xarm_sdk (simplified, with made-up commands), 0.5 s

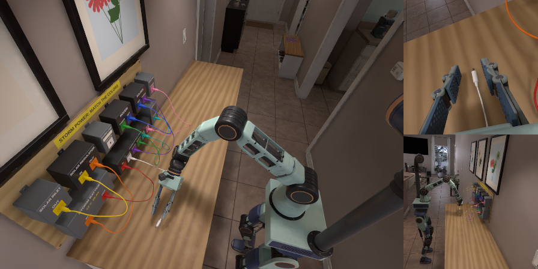R 561 129 84, 12 76 -63, 99 -15 1, 40. Base. Camera 342 470 992, 12 -69 -71, -97 -24 7
arm.set_servo_cartesian([561.5, 129.0, 84.1, 179.0, -50.6, 82.1])
arm.set_gripper_position(249)
base.move(0.0, 0.0, 0.0)

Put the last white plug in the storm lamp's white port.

arm.set_servo_cartesian([560.1, 135.5, 69.6, 179.3, -51.3, 82.0])
